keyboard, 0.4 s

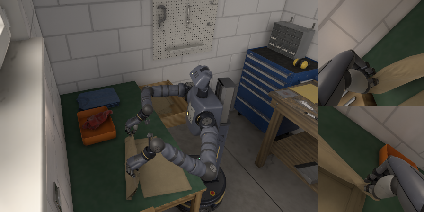R -184 1058 1162, -10 99 -2, -98 -10 -19, 0, tips 15 36 125, 22 51 126, 2 51 126, -13 47 122, -27 49 109. L -126 969 778, -10 99 -2, 98 10 20, 0, tips 17 -37 125, 22 -52 126, 2 -49 125, -12 -47 122, -27 -49 109. Base. Camera 1333, 0 58 82, 100 -1 0

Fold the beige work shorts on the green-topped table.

B -68 0 -0.1
